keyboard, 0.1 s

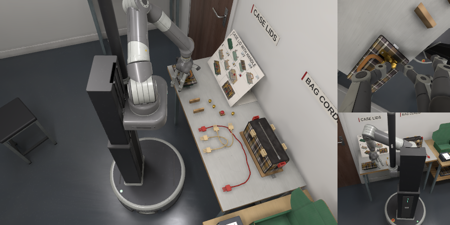R 95 1264 1098, 0 100 0, -55 0 -83, 12, tips 0 -19 175, 30 103 173, 0 16 178, -30 102 173. Base. Camera 2164, -1 84 54, 100 1 0

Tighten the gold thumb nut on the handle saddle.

> r1 x2 thumb 0 -2 0 index 0 -1 1 middle 0 3 1 ring 0 -1 1
